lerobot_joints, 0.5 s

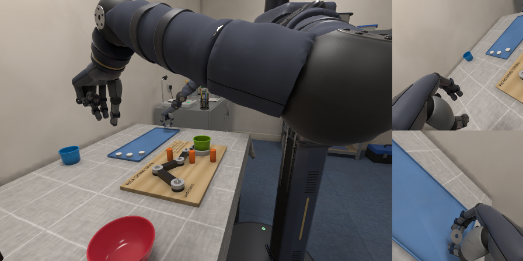R joints 73 75 -118 72 80 -10 26, 493 -595 795, 0 0 -100, 98 -22 0, 22, tips 15 27 124, 24 63 125, 6 64 125, -10 40 58, -21 40 53. L joints 52 66 -42 115 80 -63 2, 520 241 1075, 10 -9 -99, -76 64 -14, 35, tips 15 -21 125, 24 -72 126, 6 -72 126, -10 -40 66, -21 -39 60. Torso joints 741. Base. Camera 320 685 1185, -2 -95 -32, -100 2 -2
{"right_j1.pos": 72.6, "right_j2.pos": 74.9, "right_j3.pos": -118.0, "right_j4.pos": 71.5, "right_j5.pos": 80.0, "right_j6.pos": -10.1, "right_j7.pos": 26.1, "right_grip.pos": 23, "right_thumb_x.pos": 15.0, "right_thumb_y.pos": 26.6, "right_thumb_z.pos": 124.4, "right_index_x.pos": 23.8, "right_index_y.pos": 63.0, "right_index_z.pos": 125.4, "right_middle_x.pos": 5.7, "right_middle_y.pos": 64.3, "right_middle_z.pos": 125.2, "right_ring_x.pos": -9.5, "right_ring_y.pos": 40.4, "right_ring_z.pos": 58.3, "right_little_x.pos": -21.1, "right_little_y.pos": 39.9, "right_little_z.pos": 52.8, "left_j1.pos": 52.5, "left_j2.pos": 65.6, "left_j3.pos": -42.1, "left_j4.pos": 115.3, "left_j5.pos": 80.1, "left_j6.pos": -62.8, "left_j7.pos": 2.4, "left_grip.pos": 37, "left_thumb_x.pos": 15.5, "left_thumb_y.pos": -21.4, "left_thumb_z.pos": 124.6, "left_index_x.pos": 23.5, "left_index_y.pos": -72.0, "left_index_z.pos": 125.7, "left_middle_x.pos": 6.4, "left_middle_y.pos": -71.8, "left_middle_z.pos": 125.5, "left_ring_x.pos": -10.2, "left_ring_y.pos": -40.1, "left_ring_z.pos": 65.7, "left_little_x.pos": -21.1, "left_little_y.pos": -38.8, "left_little_z.pos": 59.5, "t1.pos": 740.9, "forward.pos": 0.0, "left.pos": 0.0, "turn_left.pos": 0.0}

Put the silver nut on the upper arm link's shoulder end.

{"right_j1.pos": 61.0, "right_j2.pos": 81.0, "right_j3.pos": -102.1, "right_j4.pos": 85.2, "right_j5.pos": 120.0, "right_j6.pos": -15.0, "right_j7.pos": -41.7, "right_grip.pos": 7, "right_thumb_x.pos": 17.0, "right_thumb_y.pos": 43.5, "right_thumb_z.pos": 119.5, "right_index_x.pos": 22.0, "right_index_y.pos": 55.0, "right_index_z.pos": 122.4, "right_middle_x.pos": 5.7, "right_middle_y.pos": 55.3, "right_middle_z.pos": 122.2, "right_ring_x.pos": -10.5, "right_ring_y.pos": 41.9, "right_ring_z.pos": 56.5, "right_little_x.pos": -21.3, "right_little_y.pos": 41.4, "right_little_z.pos": 51.1, "left_j1.pos": 52.5, "left_j2.pos": 65.6, "left_j3.pos": -42.1, "left_j4.pos": 115.2, "left_j5.pos": 80.1, "left_j6.pos": -62.8, "left_j7.pos": 2.4, "left_grip.pos": 37, "left_thumb_x.pos": 15.5, "left_thumb_y.pos": -20.7, "left_thumb_z.pos": 124.6, "left_index_x.pos": 23.6, "left_index_y.pos": -72.4, "left_index_z.pos": 125.7, "left_middle_x.pos": 6.4, "left_middle_y.pos": -71.8, "left_middle_z.pos": 125.5, "left_ring_x.pos": -10.3, "left_ring_y.pos": -41.0, "left_ring_z.pos": 65.2, "left_little_x.pos": -20.7, "left_little_y.pos": -38.8, "left_little_z.pos": 59.5, "t1.pos": 740.9, "forward.pos": 0.0, "left.pos": 0.0, "turn_left.pos": 0.0}
